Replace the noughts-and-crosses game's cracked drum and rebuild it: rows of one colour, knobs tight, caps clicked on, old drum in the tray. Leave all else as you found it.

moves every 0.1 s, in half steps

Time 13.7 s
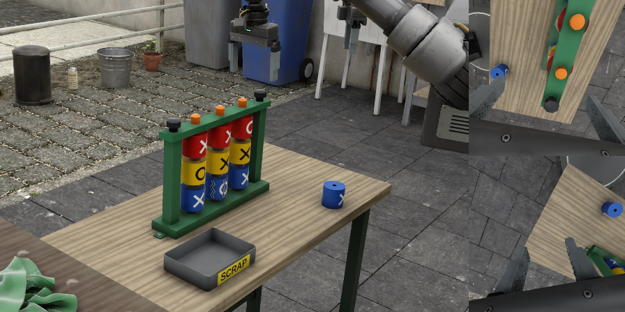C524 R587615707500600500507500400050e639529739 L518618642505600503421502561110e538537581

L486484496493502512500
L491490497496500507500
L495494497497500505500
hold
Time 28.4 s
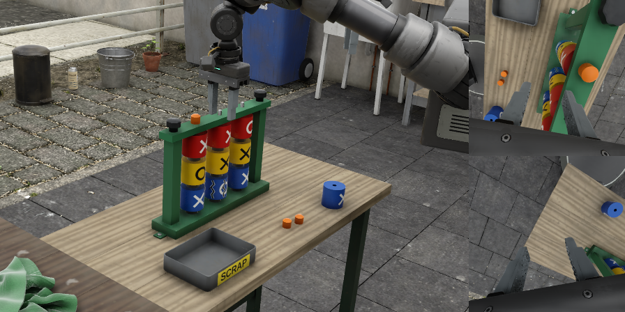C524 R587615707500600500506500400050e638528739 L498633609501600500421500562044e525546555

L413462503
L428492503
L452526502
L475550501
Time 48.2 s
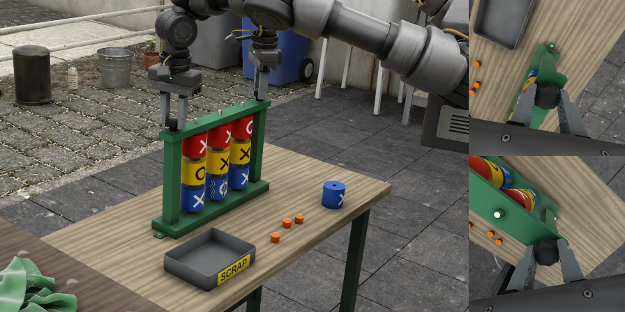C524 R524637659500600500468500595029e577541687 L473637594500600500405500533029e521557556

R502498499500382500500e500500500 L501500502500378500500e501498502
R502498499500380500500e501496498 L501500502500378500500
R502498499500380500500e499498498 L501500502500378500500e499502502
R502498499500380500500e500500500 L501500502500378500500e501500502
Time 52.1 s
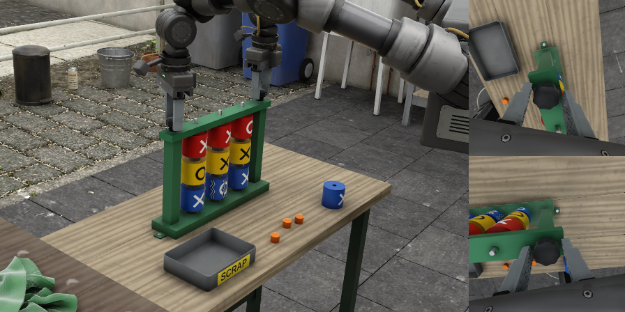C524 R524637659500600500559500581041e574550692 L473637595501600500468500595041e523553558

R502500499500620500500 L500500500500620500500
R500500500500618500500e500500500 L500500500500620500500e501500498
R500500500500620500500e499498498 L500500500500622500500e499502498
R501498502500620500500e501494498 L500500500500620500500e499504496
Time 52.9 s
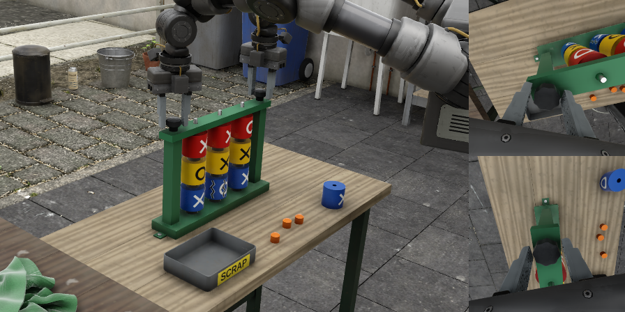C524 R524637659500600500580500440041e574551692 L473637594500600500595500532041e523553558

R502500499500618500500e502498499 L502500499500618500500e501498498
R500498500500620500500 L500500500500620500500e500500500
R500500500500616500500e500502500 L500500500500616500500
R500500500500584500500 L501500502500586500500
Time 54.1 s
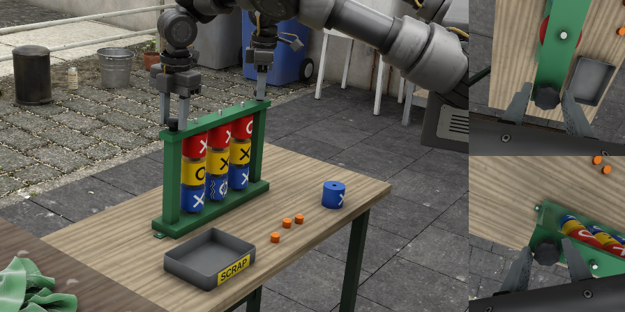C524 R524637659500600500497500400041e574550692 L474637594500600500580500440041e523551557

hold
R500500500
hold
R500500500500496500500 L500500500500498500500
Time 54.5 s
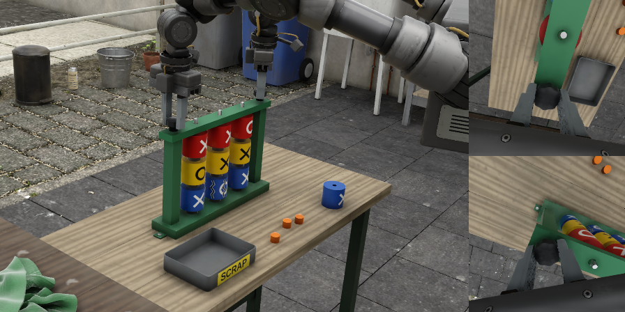C524 R524637659500600500497500400029e574550692 L474637594500600500580500440029e523551557

R500500500500464500500 L500500500500466500500
R500500500500420500500 L500500500500422500500
R500500500500390500500 L500500500500390500500
R500500500500378500500e508472485 L500500500500380500500
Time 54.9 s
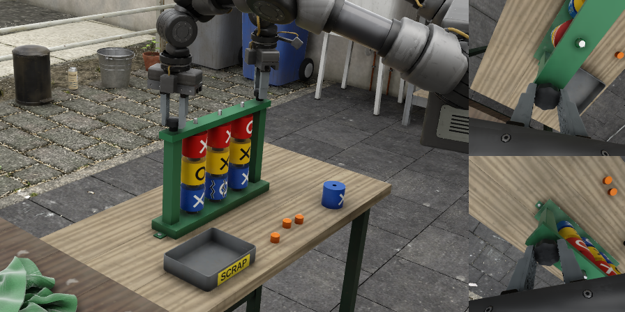C524 R524637659500600500538500407029e575548691 L473637594500600500597500477029e522554557

R500500500500378500500 L500500500500382500500
R502500499500376500500 L500500500500380500500e498510499
R501500498500378500500 L500500500500380500500
R502500499500378500500 L501500502500380500500e502498499
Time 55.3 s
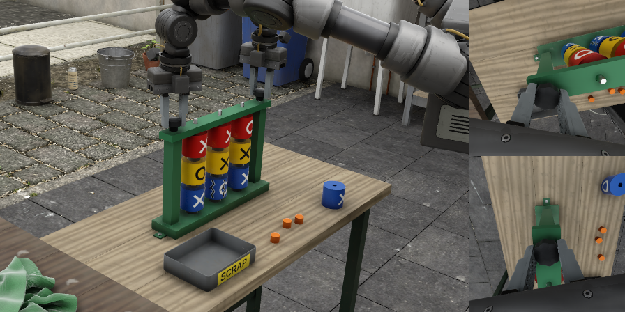C524 R524637659500600500593500462029e576543688 L473637594500600500585500552029e522557557

R501500498499376498500e505484488 L501500502500380500500e502500499
R501500498499376498500e501496496 L501500502500380500500e502496499
R501500498499378498500 L501500502500380500500e501498502
R501500498500378500500e499498498 L501500502500382500500
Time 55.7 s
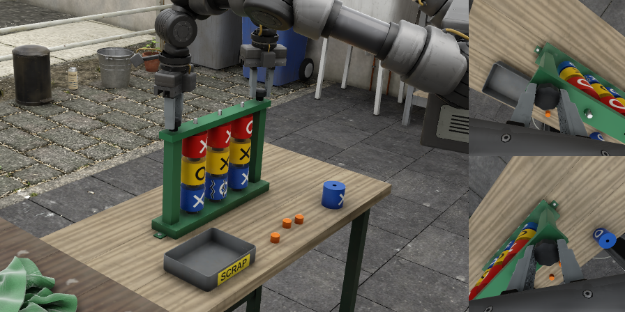C524 R524637659500600500592500540029e577541687 L473637594500600500523500597029e522556557

R501500498500376500500e500500500 L501500502500380500500e499502498
R501500498499376498500e499504502 L501500502500380500500e501500498
R502500499499378498500e499502498 L501500502500380500500e502494499
R502500499500378500500e500502500 L501500502500380500500
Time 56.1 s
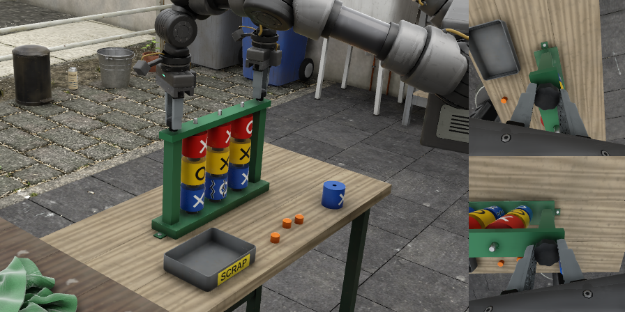C524 R524637659500600500534500594029e577541686 L473637594500600500447500585029e522556557

R502500499500378500500e500502500 L501500502500382500500e499500498
R502500499500376500500e499500498 L501500502500380500500e499498498
R502500499500378500500e498500499 L501500502500380500500e502494499
R502500499502378499500e498502499 L501500502500380500500
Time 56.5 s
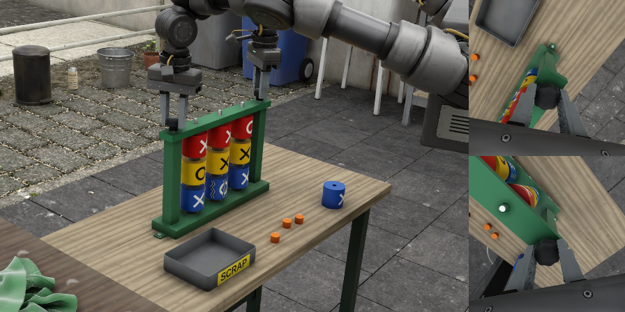C524 R524637659500600500456500590029e577541686 L473637594500600500403500523029e522556556

R502500499500378500500e500502500 L501500502500382500500e500500500
R502500499500378500500e500500500 L501500502500380500500e501498502
R502500499500378500500e499500498 L501500502500382500500
R502500499500378500500e499500498 L501500502500380500500e501500502
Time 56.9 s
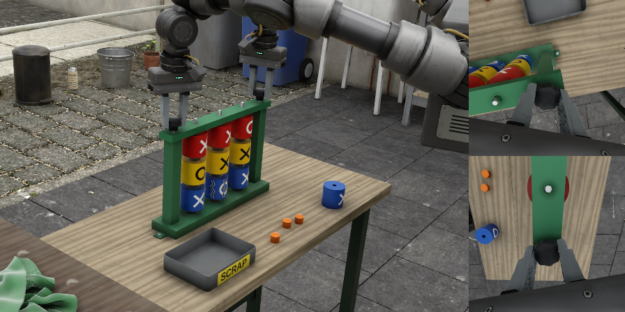C524 R524637659500600500405500531029e577541687 L473637594500600500415500448029e521557556

R502500499500378500500e500500500 L499500502500380500500e501498504
R502500499500378500500 L499500502500382500500
R502500499500376500500 L499500502500380500500e497508503
R502500499500382500500e506482484 L499500502500384500500e499504502
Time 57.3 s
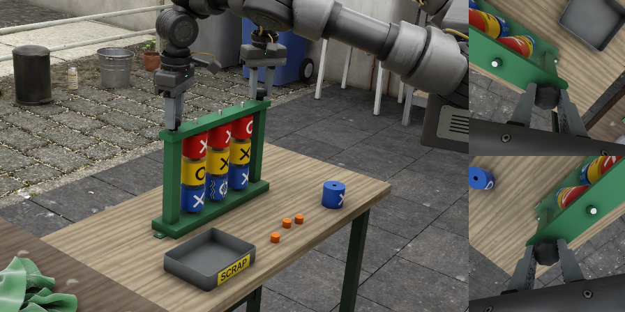C524 R524637659500600500412500452029e577539685 L474637594500600500477500403029e521557556

R500500500500414500500 L499500502500416500500
R500500500500456500500 L499500502500458500500
hold
L499500502500498500500
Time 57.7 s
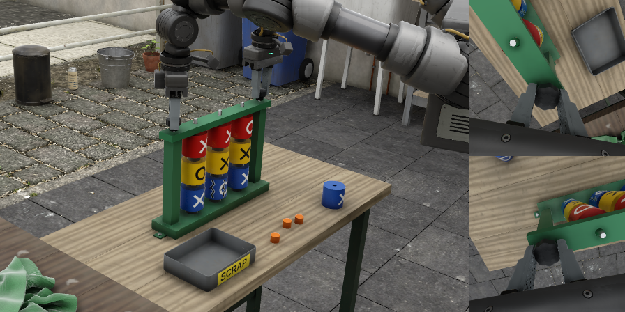C524 R524637659500600500437500423029e578538683 L474637594500600500514500401029e521557556

hold
hold
L500500500
hold
hold
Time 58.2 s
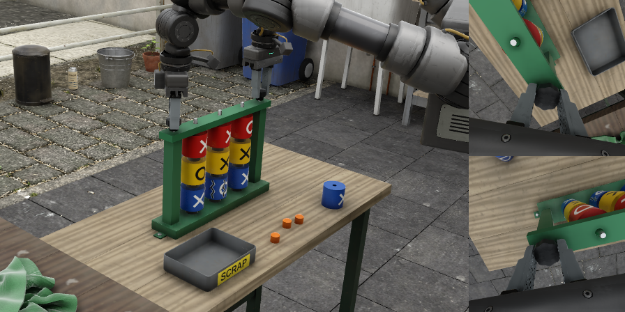C524 R524637659500600500436500423029e578538683 L474637594500600500515500401029e521557556

hold
R500500500500500500512 L500500500500500500512
hold
hold
hold
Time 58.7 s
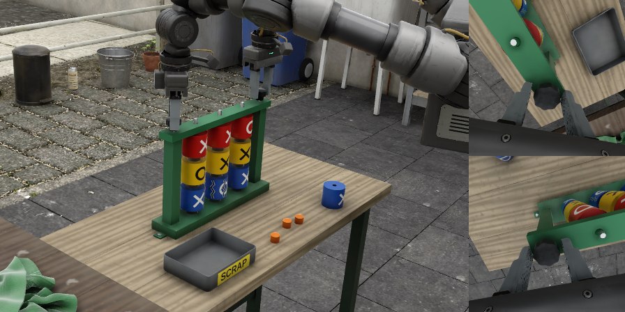C524 R524637659500600500436500423041e578538683 L473637594500600500515500401041e521557556

hold
hold
R502498499500510500500 L500500500500510500500
R502498499500548500500 L501500502500550500500
R500500500500588500500 L501498502500590500500
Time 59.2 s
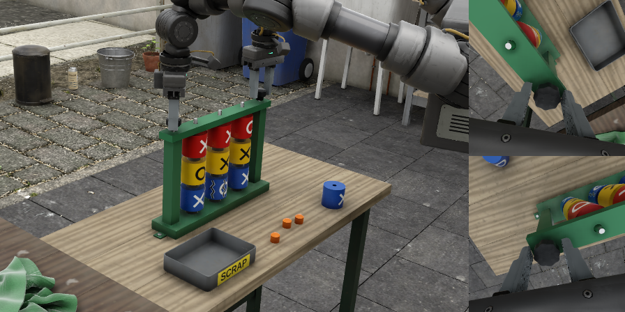C524 R524636659500600500424500435041e578538684 L473637594500600500496500400041e521557556

R501500502500614500500 L501498502500614500500
R501502502500620500500 L500498500500620500500e510472505
R501500502500620500500 L500500500500620500500
R500500500500620500500 L502500499500620500500e505488503
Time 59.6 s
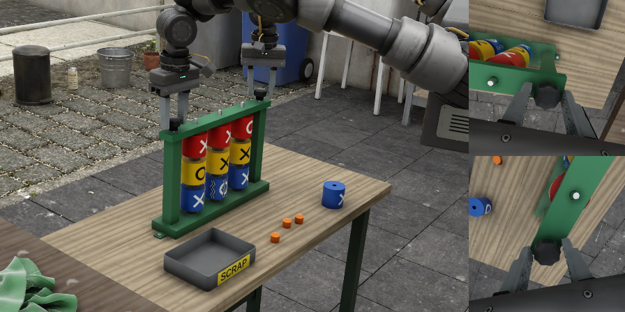C524 R524637659500600499400500507041e576543688 L473637595500600500427500431041e523553557

R500498500500620500500 L500500500500618500500
R500500500502620499500 L500500500500620500500e498504501
R500500500502618499500 L500500500500620500500e498504501
R502500499500618500500 L500500500500620500500e498506499
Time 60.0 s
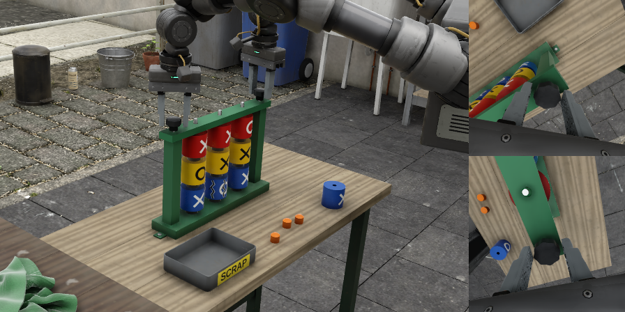C524 R524636659500600500435500576041e575548691 L473637595500600500400500503041e523553557

R502500499500620500500e495518510 L499500498500620500500
R500500500500620500500e497508503 L500498500500620500500e500500500
R500500500500618500500e499498496 L502498501500618500500e498504501
R500500500500620500500 L502500499500620500500
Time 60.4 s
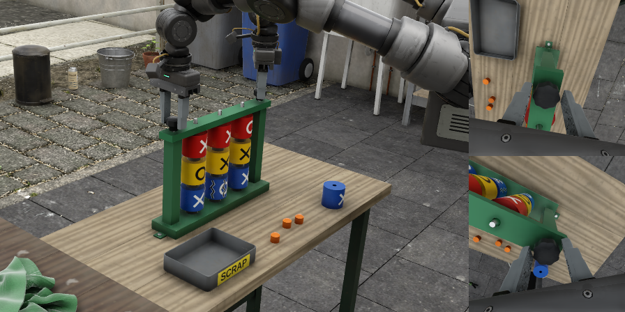C524 R524637659500600500508500600041e574550693 L474637595501600500432500573041e523553557

R499500498500620500500e500500500 L499500498500618500500e500500500
R500500500500620500500e499500498 L500498500500620500500e500502500
R502500501502620499500e503492495 L501500502500620500500e498506499
R502500499500620500500e501496498 L500500500500620500500
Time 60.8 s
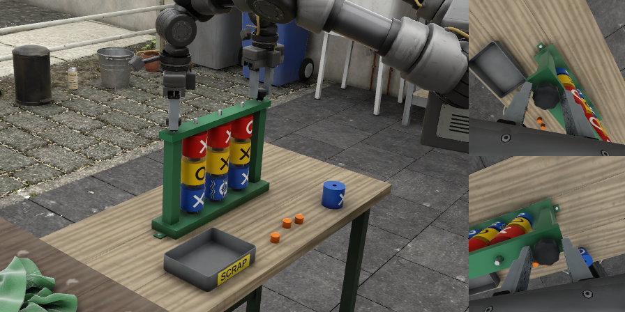C524 R524637659500600500576500565041e574550693 L473637595500600500503500600041e523553557

R500500500500620500500e499498498 L500500500500620500500e502498499
R500500500500620500500e498504501 L500498500500620500500e499502498
R501498502500620500500e498504501 L500500500500620500500e497504497
R500500500500618500500e499500498 L500500500500618500500e499500498
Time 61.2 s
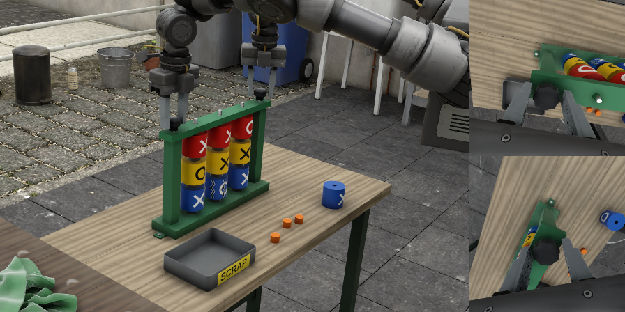C524 R524637659500600500600500492041e574550693 L473637594500600499573500569041e523553558

R500500500500620500500e500502500 L500500500500620500500e501498498
R502500499500618500500e499500498 L500498500500620500500e499500498
R502498499500620500500e500502500 L500500500500620500500e499502498
R500498500500618500500e501496498 L500500500500618500500
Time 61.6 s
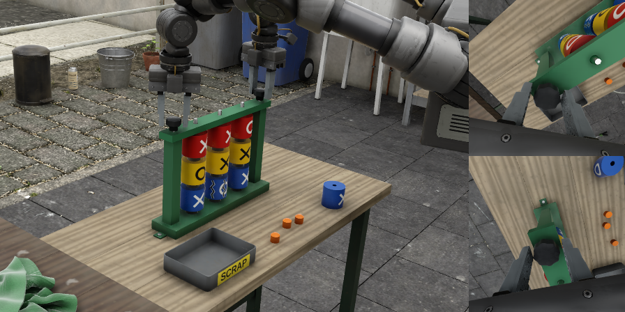C524 R524637659500600500565500424041e574550693 L473637595500600500600500497041e523553557

R500500500500620500500 L500500500500620500500e502496499
R500500500500610500500e499498498 L502498499500610500500
R502500499500572500500 L502500499500572500500
R500500500500532500500 L500500500500532500500
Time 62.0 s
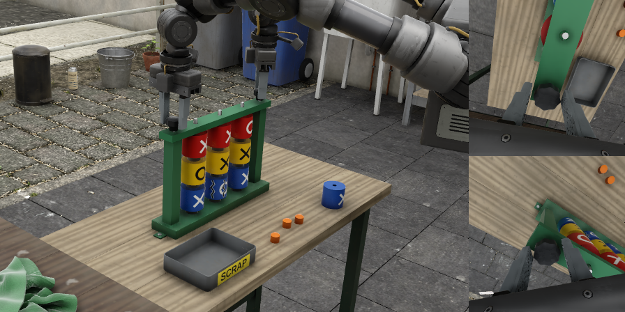C524 R524637659500600500510500401041e574550692 L473637594500600500580500441041e523551557

hold
R500500500
R500500500500500500477 L500500500500500500477
hold
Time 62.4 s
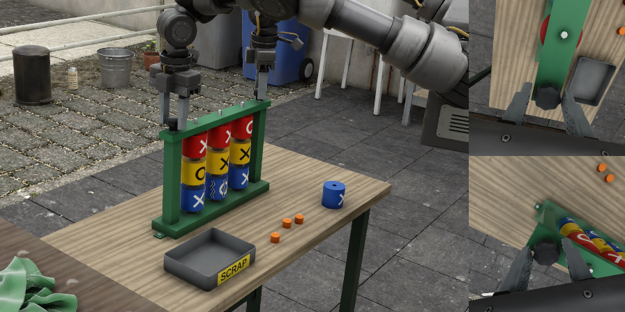C524 R524637659500600500509500400041e574550692 L473637594500600500580500440041e523551557

L502498499
hold
hold
hold
L501498502500498500500
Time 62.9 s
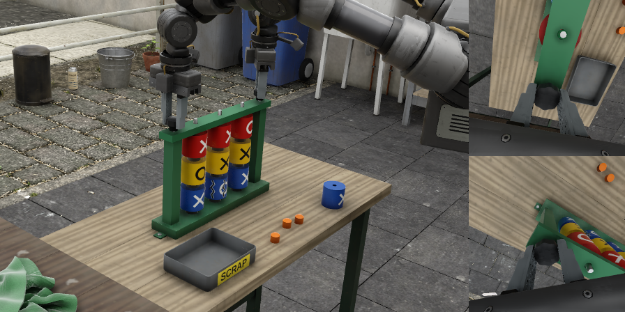C524 R524637659500600500509500400029e574550692 L473637594500600500580500440029e523551557

R502498499500472500500 L501498502500472500500
R502498499500430500500e505480490 L501498502500430500500
R502498499500396500500 L501498502500396500500
R502498499500384500500 L501498502500382500500
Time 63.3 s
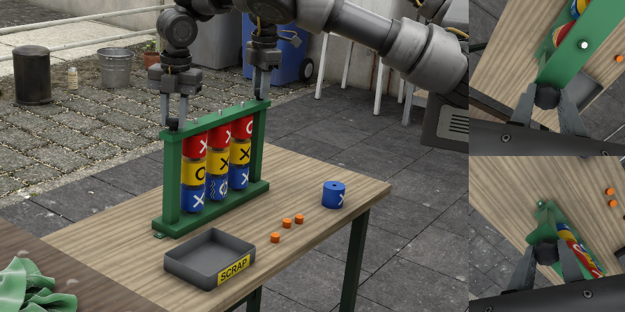C524 R524637659500600500552500415029e575548691 L473637594500600500598500482029e523553557

R502498499500380500500e508472483 L501498502500378500500
R502498499500378500500 L501498502500378500500e496514501
R502498499500380500500 L501498502500380500500e501502502
R502498499500382500500 L501498502500380500500e502496501
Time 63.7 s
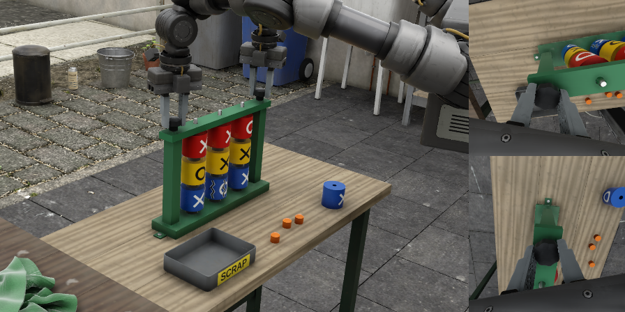C524 R524637659500600500597500478029e576543688 L473637594500600500582500557029e522556557

R502498499500382500500e503486489 L501498502500380500500e502500499
R502498499500382500500e499498498 L501498502500380500500e500502500
R502498499500380500500 L501498502500380500500e501500498
R502498499500382500500e499500498 L501498502500380500500e499498498
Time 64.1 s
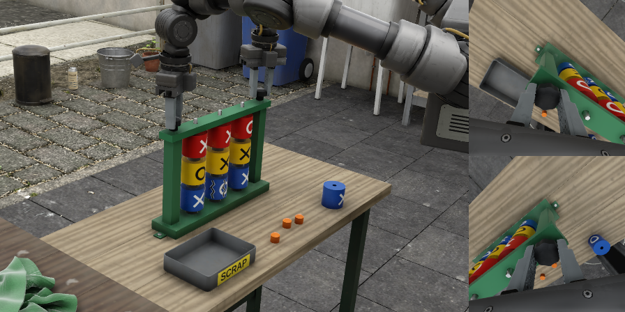C524 R524637659500600500585500553029e577541687 L473637594500600500517500599029e522556557

R502498499500382500500e499502498 L501498502500380500500e500500500
R502498499500380500500e500502500 L501498502500380500500e500500500
R502498499500380500500e499500498 L501498502501380502500e499500498
R502498499500380500500e498502501 L501498502500380500500e499500498
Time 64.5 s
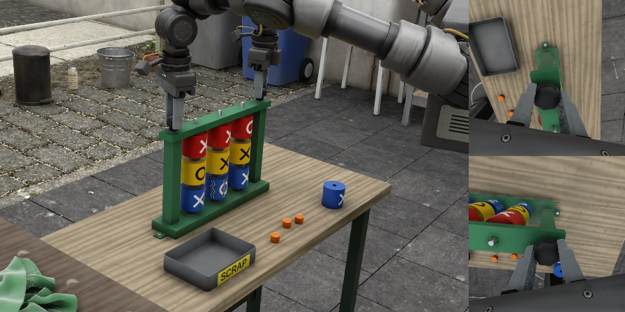C524 R524637659500600500523500597029e577541687 L473637594500600500442500582029e522556557

R502498499500380500500 L501498502500378500500e499502498
R502498499500380500500e499500498 L501498502500378500500e500496500
R502498499500380500500 L501498502500378500500
R502498499500382500500e499502502 L501498502500380500500e500500500
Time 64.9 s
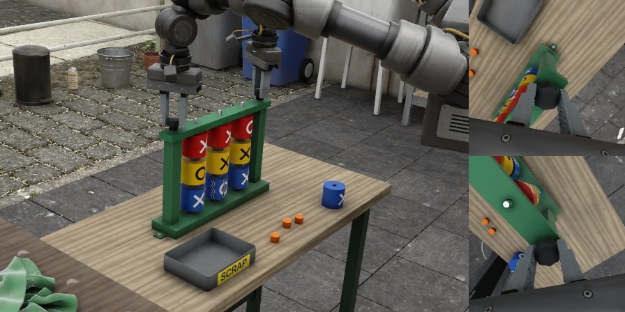C524 R524637659500600500448500585029e577540686 L473637594500600500401500516029e521556556

R502498499500380500500e499504502 L501498502500380500500e502498499
R502498499500382500500e499504502 L501498502500380500500e502492501
R502498499500382500500e500500500 L501498502500380500500
R502498499500382500500e499498498 L501498502500380500500e501500502
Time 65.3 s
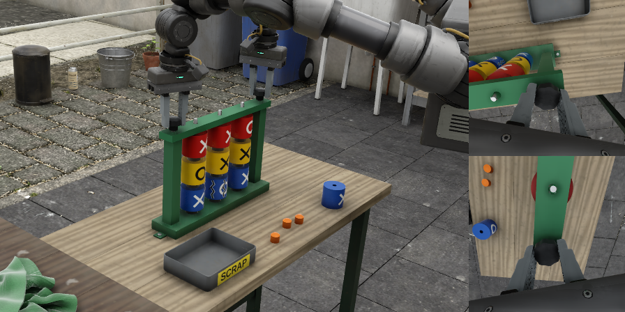C524 R524637659500600500403500524029e577540686 L473637594500600500419500441029e521556556

R502498499500380500500e500500500 L501498502500380500500e501498504
R502498499500380500500e500500500 L501498502500380500500
R502498499500382500500 L501498502500380500500e499504502
R502498499500382500500 L501498502500380500500e499504504
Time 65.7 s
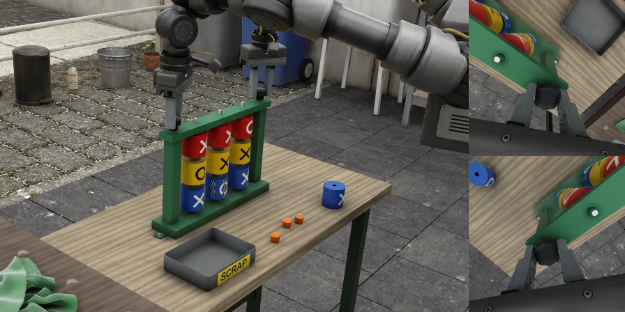C524 R524636659500600500414500449029e577540686 L473637594500600500485500401029e521557556

R502498499500408500500 L501498502500408500500
R502498499500450500500 L501498502500450500500
R502498499500484500500
hold
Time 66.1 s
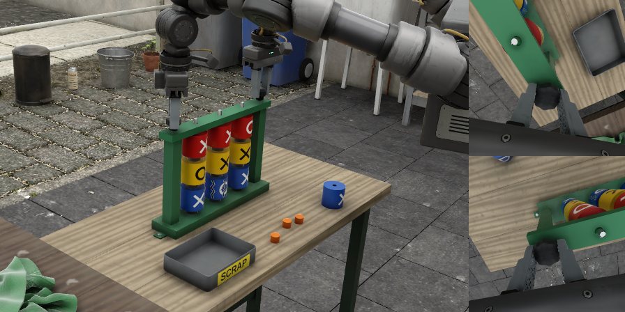C524 R524636659500600500435500424029e578538684 L473637594500600500517500401029e521557556

hold
R502500499500500500500 L502498499500500500500
hold
hold
hold
R502500499500500500500
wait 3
R502500499500500500512 L502498499500500500512
hold
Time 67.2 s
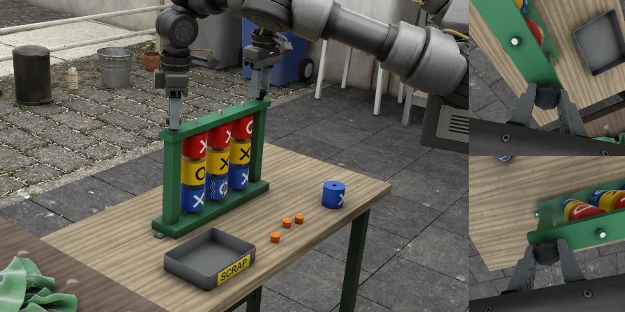C524 R524636659500600500436500423030e578538684 L473637594500600500517500401029e521557556

hold
hold
R499498502500504500500 L500500500500502500500
R498498501500534500500 L498500501500532500500
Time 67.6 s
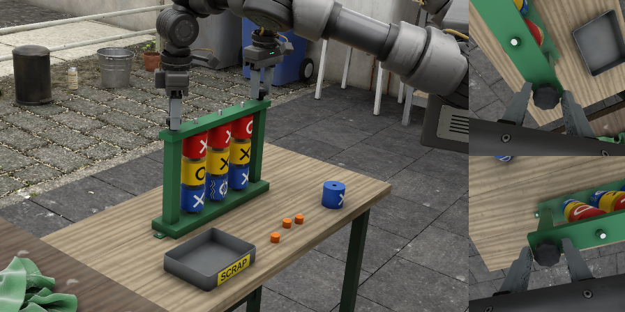C524 R524636659500600500436500423041e578538684 L474636594500600500516500401041e521557555

R500498500500576500500 L499500502500574500500
R500500500500608500500 L501500502500606500500
R502500501500618500500 L501498502500618500500e510474505
R500500500500620500500 L500498500500620500500
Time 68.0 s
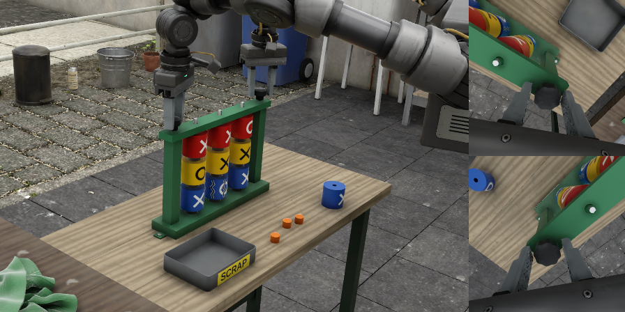C524 R524636659500600500404500473041e577541687 L473637595500600501459500409041e522555556

R500500500500618500500 L500498500498620501500e507484508
R500500500500618500500 L502500499500618500500e501498502
R500500500500620500500 L500500500500620500500e499502498
R500500500500620500500 L499500498500620500500
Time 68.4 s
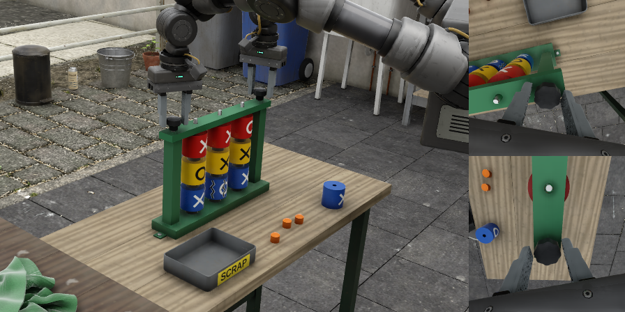C524 R524636659500600500413500549041e575546691 L473636594500600500406500465041e523553557

R500500500500620500500 L500500500500620500500e501500502
R502500499502620499500e494520508 L502500499500618500500e498504501
R502500499502620499500e498508501 L501500502500620500500e498506499
R500500500500618500500e501496498 L500500500500618500500e500500500
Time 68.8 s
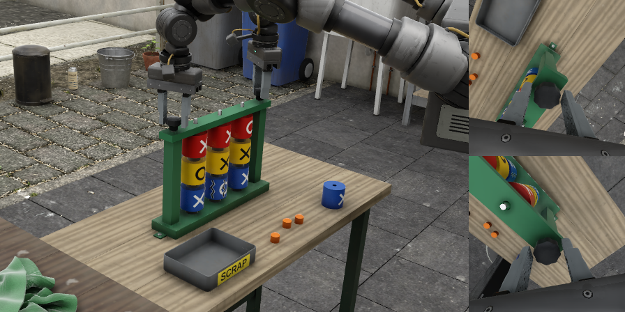C524 R524636659500600500473500596041e574550692 L473636595500600500409500541041e523553557

R500500500500618500500 L500500500500620500500e501500502
R500498500500620500500e500500500 L500498500500620500500e500500500
R500500500500620500500e500502500 L500498500500620500500e500500500
R500500500500620500500e501496498 L500500500500620500500e500500500
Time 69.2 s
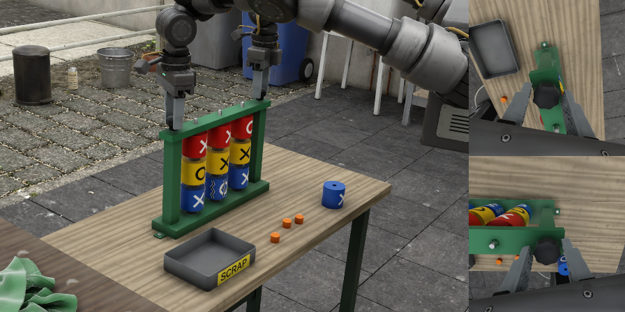C524 R524636659500600500549500587041e574550692 L473636595501600500465500594041e523553557

R502500499500618500500e502500499 L500500500500618500500e500500500
R502498499500620500500e501498498 L500498500500620500500e500500500
R500500500500620500500e500502500 L500500500500620500500e501500498
R500498500500618500500e499500498 L500498500500620500500e499498498
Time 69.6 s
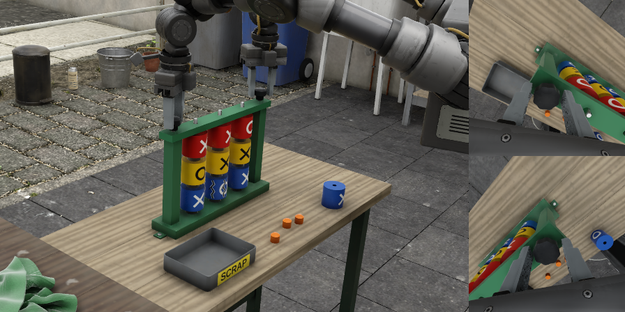C524 R524636659500600500596500527041e574550692 L473636594500600500541500591041e523553558

R500500500500618500500e499498498 L500500500500618500500e501498498
R500500500500620500500e499500498 L500500500500618500500e500498500
R500500500500618500500e499502498 L502500499500618500500e502498499
R502500499500588500500e501496498 L502500499500588500500
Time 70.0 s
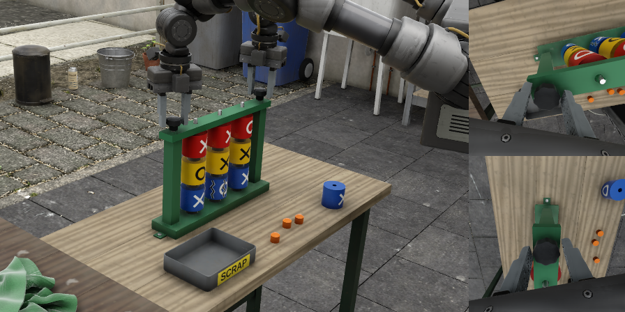C524 R524636659500600500587500451041e574550692 L473636594500600500593500536041e523552558

R502500501500546500500 L500500500500546500500
hold
hold
R500500500
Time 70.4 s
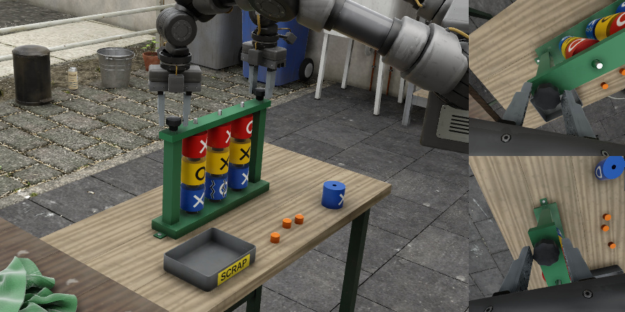C524 R524636659500600500576500435041e575549692 L473636594500600500599500516041e523552558

R500500500500500500477 L502500499500500500477
hold
hold
L500498500
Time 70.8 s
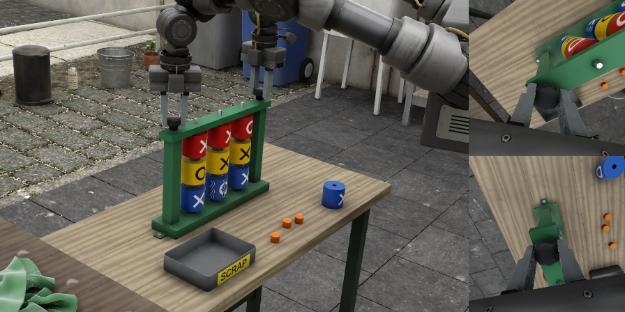C524 R524636659500600500576500434029e574549692 L473637594500600500599500516029e523552558

R501498498500486500500 L500498500500486500500
R501498498500448500500 L500498500500444500500
R501498498500410500500 L500498500500404500500
R501498498500388500500 L500498500500380500500
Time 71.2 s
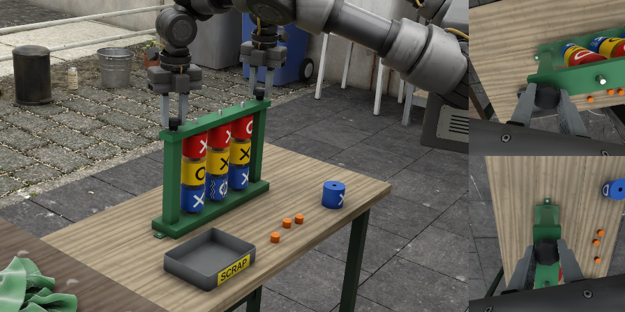C524 R524636659500600500594500467029e575548691 L473637594500600500584500554029e523554557

R501498498500384500500 L500498500500376500500e494516500
R501498498500382500500 L500498500500372500500e498506499
R501498498500384500500 L501498502500374500500e500500500
R501498498500382500500 L501498502500374500500e502498499
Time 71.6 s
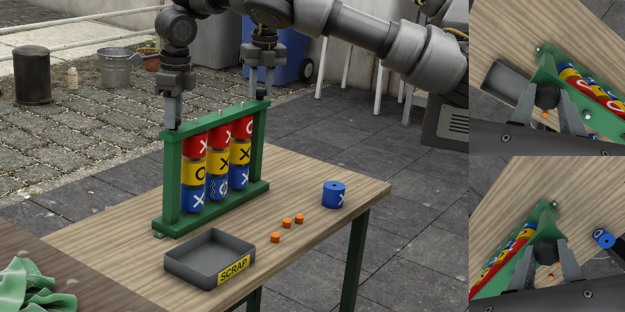C524 R524636659500600500591500541029e576543689 L473637594501600500518500598029e522556557

R502498499500382500500 L501498502500374500500e502498499
R502498499500382500500e504486486 L501498502500374500500
R502498499500382500500e501496496 L501498502500374500500e499504498
R502498499500382500500e499500498 L501498502500374500500e499500498
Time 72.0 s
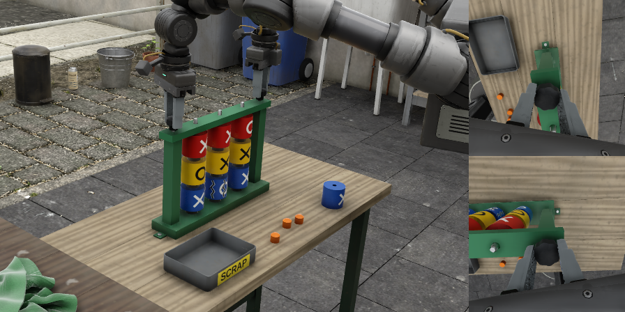C524 R524636659500600500537500593029e577541687 L473636594500600500440500580029e522557557

R502498499500382500500e499498498 L501498502500374500500e502494499
R502498499500384500500e499500498 L501498502500374500500e500498500
R502498499500384500500e500502500 L501498502500374500500e500500500
R502498499500384500500e500500500 L501498502500374500500e500500500
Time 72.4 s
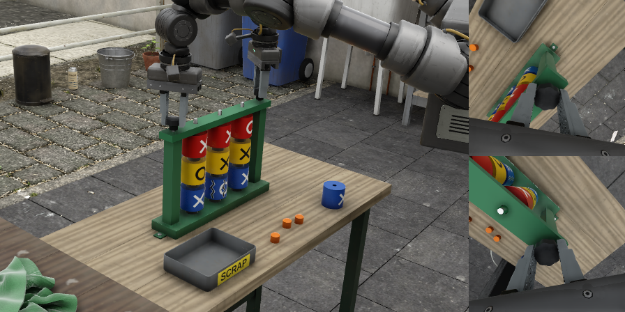C524 R524636659500600500462500592029e577541687 L473636594500600500400500510029e522556556

R502498499500384500500e500500500 L501498502500376500500e501498502
R502498499500382500500e501496498 L501498502500376500500e501496502
R502498499500382500500e499498498 L501498502500374500500
R502498499500382500500e499498498 L501498502500374500500e501502502
